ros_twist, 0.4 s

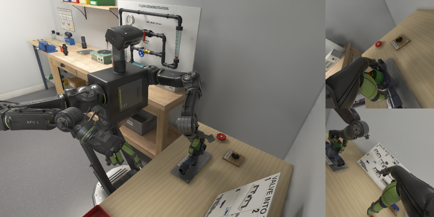R 403 -316 222, 32 14 -94, 86 37 35, 96, tips 15 -12 123, 24 105 124, 6 106 125, -10 40 66, -21 39 59. L 500 35 101, 0 0 -100, 3 -100 0, 66, tips 14 -6 124, 24 -88 125, 6 -88 125, -10 -42 60, -22 -40 54. Base. Camera 773 -592 713, -52 68 -51, 77 64 5

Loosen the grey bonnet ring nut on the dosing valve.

right_twist: {linear: {x: -0.001, y: 0.000, z: 0.001}, angular: {x: 0.00, y: 0.00, z: 0.00}}
right_gripper: {position: 0.096}
right_thumb: {thumb_x: 0.000, thumb_y: 0.000, thumb_z: 0.000}
right_index: {index_x: 0.000, index_y: 0.000, index_z: 0.000}
right_middle: {middle_x: 0.000, middle_y: 0.000, middle_z: 0.000}
right_ring: {ring_x: 0.000, ring_y: 0.000, ring_z: 0.000}
right_little: {little_x: 0.000, little_y: 0.000, little_z: 0.000}
left_twist: {linear: {x: 0.000, y: 0.002, z: 0.001}, angular: {x: 0.00, y: 0.00, z: -1.28}}
left_gripper: {position: 0.064}
left_thumb: {thumb_x: 0.000, thumb_y: 0.000, thumb_z: 0.000}
left_index: {index_x: 0.000, index_y: 0.000, index_z: 0.000}
left_middle: {middle_x: 0.002, middle_y: 0.003, middle_z: 0.000}
left_ring: {ring_x: 0.000, ring_y: 0.002, ring_z: 0.010}
left_little: {little_x: 0.002, little_y: 0.002, little_z: 0.010}
cmd_vel: {linear: {x: 0.000, y: 0.000}, angular: {z: 0.000}}
